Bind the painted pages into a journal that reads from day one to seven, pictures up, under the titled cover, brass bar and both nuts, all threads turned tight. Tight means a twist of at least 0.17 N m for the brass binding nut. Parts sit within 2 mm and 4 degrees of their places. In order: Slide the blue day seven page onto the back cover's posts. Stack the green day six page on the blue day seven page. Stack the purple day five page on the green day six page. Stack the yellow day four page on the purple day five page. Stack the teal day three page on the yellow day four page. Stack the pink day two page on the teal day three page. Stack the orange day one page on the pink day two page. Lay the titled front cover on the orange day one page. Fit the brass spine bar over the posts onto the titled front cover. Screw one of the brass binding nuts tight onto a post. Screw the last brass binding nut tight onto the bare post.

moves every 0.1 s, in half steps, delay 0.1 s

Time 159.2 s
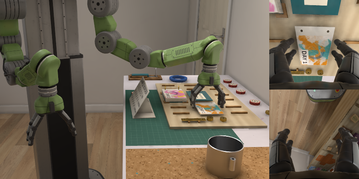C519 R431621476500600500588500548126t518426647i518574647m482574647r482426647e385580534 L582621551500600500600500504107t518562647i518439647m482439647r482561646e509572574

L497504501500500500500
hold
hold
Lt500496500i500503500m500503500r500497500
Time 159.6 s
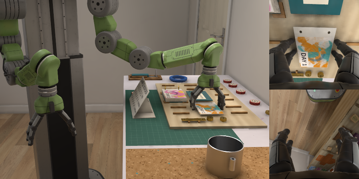C519 R431621476500600500588500548126t518426647i518574647m482574647r482426647e385580534 L582622551500600500600500504107t518562647i518439647m482438647r482561646e509572574

Lt500494500i500505500m500505500r500495500
Lr500494500
Li500506500m500506500r500494500
Li500506500m500506500
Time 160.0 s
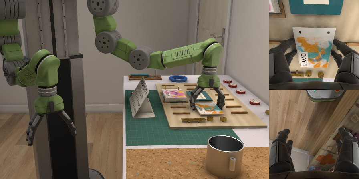C519 R431621476500600500588500548126t518426647i518574647m482574647r482426647e385580534 L581622551500600500600500504100t518557647i518441646m482441646r482557646e509572574

Lt500498500
Li500502501m500501501r500499501
Lt500501500i500505501m500505501r500495501
Lt500497500i500511501m500511501r500490501
Lt500492501i500517501m500517501r500484501
L497498501i500516501m500516501
L497484501
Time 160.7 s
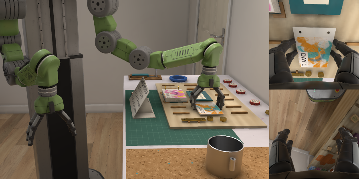C519 R431621476500600500588500548126t518426647i518574647m482574647r482426647e385580534 L581622551500600500600500504096t518556647i518444646m482444646r482556647e509572574

L497466501i500514501m500514501
L494446506
L484434518i500513501m500513501
L465450539
